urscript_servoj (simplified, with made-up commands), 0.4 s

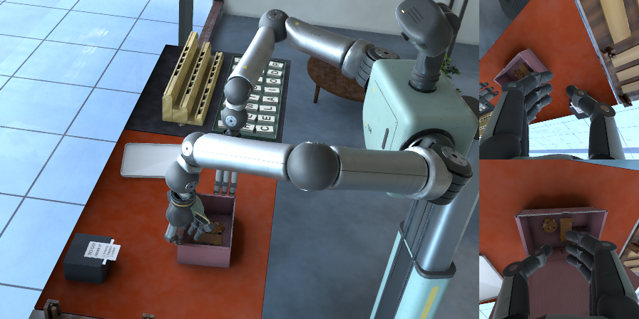R joints 98 43 -114 112 -59 -1 72, 503 -159 181, 8 19 -98, 9 98 19, 21, tips 0 -20 145, 23 19 146, 0 19 147, -23 19 147. L joints 110 20 -125 74 -59 34 8, 631 125 266, -5 -20 -98, 76 62 -17, 22, tips 0 20 145, 23 -19 147, 0 -19 147, -23 -19 147. Torso joints 897. Base. Camera 687 1214 1344, -13 -79 -60, -99 10 8
right: servoj([1.7165, 0.7536, -1.9857, 1.9495, -1.0310, -0.0240, 1.2639])
right: rq_move(212)
right: set_thumb([0.000, -0.020, 0.145])
right: set_index([0.023, 0.019, 0.146])
right: set_middle([0.000, 0.019, 0.147])
right: set_ring([-0.023, 0.019, 0.147])
left: servoj([1.9164, 0.3410, -2.1753, 1.2995, -1.0299, 0.5904, 0.1452])
left: rq_move(211)
left: set_thumb([0.000, 0.020, 0.145])
left: set_index([0.023, -0.019, 0.147])
left: set_middle([0.000, -0.019, 0.147])
left: set_ring([-0.023, -0.019, 0.147])
set_torso([0.897])
set_base([0.000, 0.000, 0.0000])

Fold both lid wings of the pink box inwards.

right: servoj([1.8830, 0.9517, -2.0869, 1.9816, -1.0761, 0.1073, 0.6016])
right: rq_move(211)
right: set_thumb([0.000, -0.021, 0.144])
right: set_index([0.023, 0.019, 0.147])
right: set_ring([-0.023, 0.019, 0.146])
left: servoj([1.9251, 0.1953, -2.2295, 1.2062, -0.9916, 0.6363, -0.2348])
left: rq_move(210)
left: set_thumb([0.000, 0.021, 0.145])
left: set_index([0.023, -0.019, 0.146])
left: set_middle([0.000, -0.019, 0.146])
left: set_ring([-0.023, -0.019, 0.146])
